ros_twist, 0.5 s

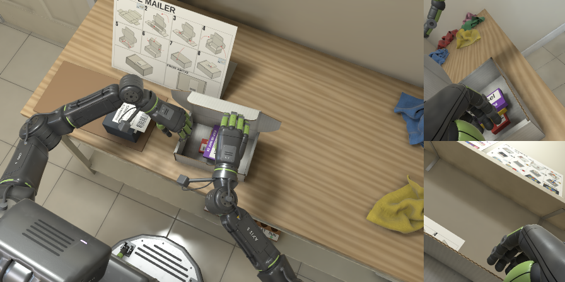R 536 -87 1069, 76 30 -58, 56 14 81, 27, tips 15 26 124, 21 68 126, 4 67 125, -13 68 122, -27 69 109. L 488 64 912, -2 -10 -99, -14 99 -10, 27, tips 15 -26 124, 21 -68 125, 4 -68 126, -13 -67 122, -27 -69 109. Base. Camera 126 -263 2058, 32 18 -93, 48 -88 0

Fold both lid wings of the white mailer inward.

right_twist: {linear: {x: 0.008, y: -0.154, z: -0.002}, angular: {x: 0.43, y: 0.54, z: 0.03}}
right_gripper: {position: 0.027}
right_thumb: {thumb_x: 0.000, thumb_y: 0.000, thumb_z: 0.000}
right_index: {index_x: 0.000, index_y: 0.000, index_z: 0.000}
right_middle: {middle_x: 0.000, middle_y: 0.000, middle_z: 0.000}
right_ring: {ring_x: 0.000, ring_y: 0.000, ring_z: 0.000}
right_little: {little_x: 0.000, little_y: 0.000, little_z: 0.000}
left_twist: {linear: {x: 0.008, y: 0.012, z: 0.010}, angular: {x: -0.32, y: 0.20, z: 0.58}}
left_gripper: {position: 0.026}
left_thumb: {thumb_x: 0.000, thumb_y: 0.000, thumb_z: 0.000}
left_index: {index_x: 0.000, index_y: 0.000, index_z: 0.000}
left_middle: {middle_x: 0.000, middle_y: 0.000, middle_z: 0.000}
left_ring: {ring_x: 0.000, ring_y: 0.000, ring_z: 0.000}
left_little: {little_x: 0.000, little_y: 0.000, little_z: 0.000}
cmd_vel: {linear: {x: 0.000, y: 0.000}, angular: {z: 0.000}}
